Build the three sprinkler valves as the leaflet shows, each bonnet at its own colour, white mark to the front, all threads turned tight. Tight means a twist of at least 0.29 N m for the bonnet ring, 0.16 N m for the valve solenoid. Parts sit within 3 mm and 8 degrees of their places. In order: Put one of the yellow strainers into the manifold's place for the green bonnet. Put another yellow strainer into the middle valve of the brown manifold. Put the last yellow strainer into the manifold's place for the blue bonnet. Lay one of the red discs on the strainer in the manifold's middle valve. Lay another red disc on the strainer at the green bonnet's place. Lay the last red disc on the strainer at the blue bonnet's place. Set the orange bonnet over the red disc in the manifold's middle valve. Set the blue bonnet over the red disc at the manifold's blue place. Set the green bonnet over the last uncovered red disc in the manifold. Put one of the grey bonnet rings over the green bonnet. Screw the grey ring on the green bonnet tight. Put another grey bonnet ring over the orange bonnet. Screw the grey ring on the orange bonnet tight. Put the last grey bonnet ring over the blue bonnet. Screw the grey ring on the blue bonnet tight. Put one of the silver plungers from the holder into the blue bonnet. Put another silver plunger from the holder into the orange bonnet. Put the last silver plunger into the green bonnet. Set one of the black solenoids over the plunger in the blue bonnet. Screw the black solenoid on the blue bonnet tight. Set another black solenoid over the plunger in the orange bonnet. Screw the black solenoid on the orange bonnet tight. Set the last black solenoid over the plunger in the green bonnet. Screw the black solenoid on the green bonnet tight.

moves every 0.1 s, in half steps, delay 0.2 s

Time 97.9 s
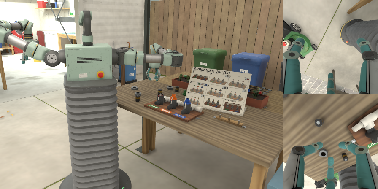C519 R528623708500600500462500407049t500467646i528516646m472516646e559573645 L303584672500600500596500528142t500582647i571459647m429459647e282527605

R629526522e500498483
R644530524e500500497
R651532525e500502511
R653532526e500498523
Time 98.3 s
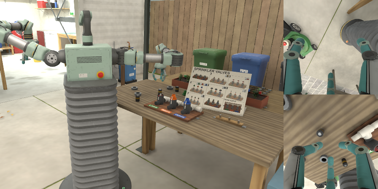C519 R544626711499600500462499407049t500467646i528516646m472516646e559572643 L303584672500600500596500528142t500582647i571459647m429459647e282527605

R651534528e500498542
R650536526e498498558
R644540526e495500569
R633546523
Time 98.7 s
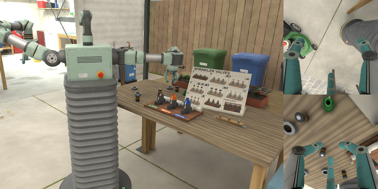C519 R570632716499600500462499407049t500467646i528516646m472516646e559572648 L303584672500600500596500528142t500582647i571459647m429459647e282527605

R605552518
R572552513
R538544507
R517530503
